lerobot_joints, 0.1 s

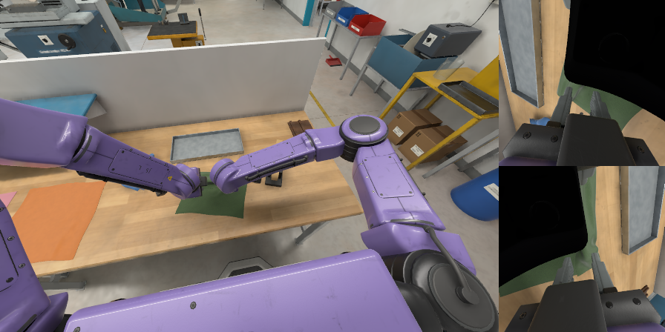R joints 92 20 73 114 -95 -94 41, 460 2 65, 48 -1 -88, 88 -3 48, 34. L joints 141 4 24 128 -109 -31 42, 462 125 65, 47 0 -88, -88 3 -47, 34. Torso joints 762. Base. Head -10 55. Camera 121 -12 627, 56 -10 -82, -17 -98 0
{"right_j1.pos": 92.0, "right_j2.pos": 20.2, "right_j3.pos": 73.4, "right_j4.pos": 113.6, "right_j5.pos": -95.3, "right_j6.pos": -94.3, "right_j7.pos": 40.6, "right_grip.pos": 37, "left_j1.pos": 141.1, "left_j2.pos": 3.8, "left_j3.pos": 24.3, "left_j4.pos": 128.0, "left_j5.pos": -109.0, "left_j6.pos": -31.0, "left_j7.pos": 42.3, "left_grip.pos": 36, "t1.pos": 762.0, "forward.pos": 0.0, "left.pos": 0.0, "turn_left.pos": 0.0, "pan.pos": -9.9, "tilt.pos": 55.0}

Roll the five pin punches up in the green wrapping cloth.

{"right_j1.pos": 94.1, "right_j2.pos": 18.8, "right_j3.pos": 76.8, "right_j4.pos": 112.0, "right_j5.pos": -79.7, "right_j6.pos": -96.5, "right_j7.pos": 41.1, "right_grip.pos": 37, "left_j1.pos": 146.4, "left_j2.pos": 7.7, "left_j3.pos": 22.0, "left_j4.pos": 127.8, "left_j5.pos": -75.9, "left_j6.pos": -24.3, "left_j7.pos": 0.6, "left_grip.pos": 36, "t1.pos": 760.4, "forward.pos": -0.2, "left.pos": 0.0, "turn_left.pos": 0.0, "pan.pos": -9.9, "tilt.pos": 55.0}
